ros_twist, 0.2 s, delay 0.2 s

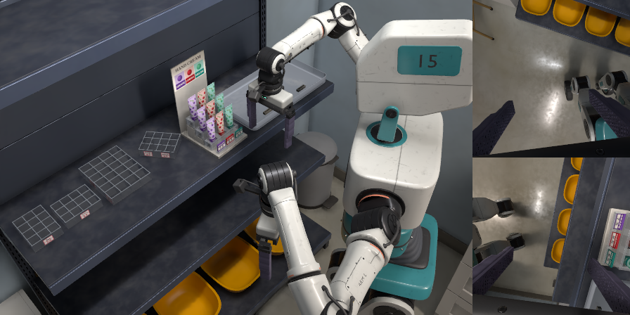R 399 -70 1110, 0 0 -100, 92 -40 0, 128. L 269 331 1106, 0 0 -100, 0 -100 0, 128. Base. Camera 93 974 2079, 27 -66 -70, -94 -33 -4

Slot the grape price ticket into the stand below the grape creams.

finished: true
